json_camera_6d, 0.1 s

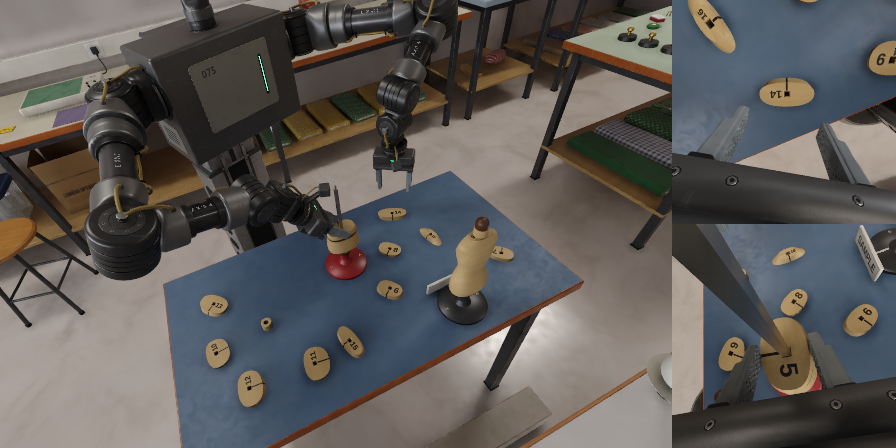R 10 7 921, 69 27 67, 41 62 -67, 51. L 172 -114 1059, 11 70 70, -96 -11 26, 73. Base. Camera 809, -11 -70 -71
{"right": {"position": [0.010, 0.007, 0.921], "rotation": [0.596, -0.737, -0.319, 0.407, 0.620, -0.671], "gripper": 0.051}, "left": {"position": [0.172, -0.114, 1.059], "rotation": [-0.265, 0.703, -0.660, -0.958, -0.115, 0.262], "gripper": 0.073}, "base": [0.000, 0.000, 0.000]}

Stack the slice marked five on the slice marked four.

{"right": {"position": [0.013, 0.015, 0.930], "rotation": [0.595, -0.737, -0.319, 0.407, 0.619, -0.671], "gripper": 0.048}, "left": {"position": [0.173, -0.113, 1.059], "rotation": [-0.265, 0.703, -0.660, -0.958, -0.115, 0.262], "gripper": 0.073}, "base": [0.000, 0.000, 0.000]}
